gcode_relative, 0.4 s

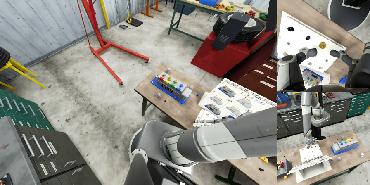R 285 -307 68, 1 0 -100, -11 99 0, 38, tips 0 -32 158, 30 124 157, 0 29 160, -30 122 159. Base. Camera 1 179 819, 46 17 -87, 35 -94 0

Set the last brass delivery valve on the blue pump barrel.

G91 G1 X-1.5 Y-2.7 Z-9.1 A-0.3 B0.3 C-0.3 S37.6
